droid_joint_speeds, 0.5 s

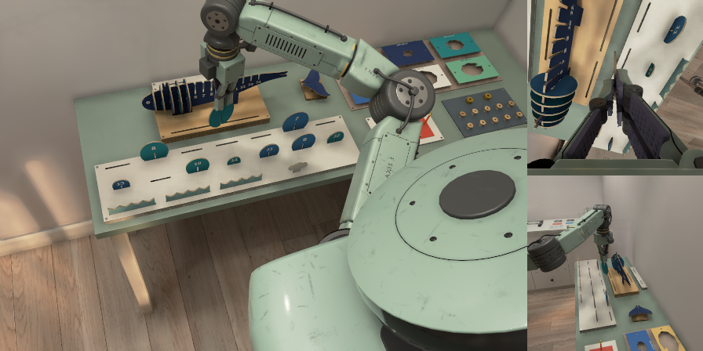R joints 44 107 -78 96 108 -100 -55, 722 60 144, 0 0 -100, -94 -35 0, 2. Torso joints 556. Base. Camera 48 266 971, 47 -24 -85, -31 -94 9

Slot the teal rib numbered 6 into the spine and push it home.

[-0.28, 0.04, 0.07, -0.48, -0.05, -0.22, -1.22, 1.00, 0.000, 0.000, 0.000, 0.000]
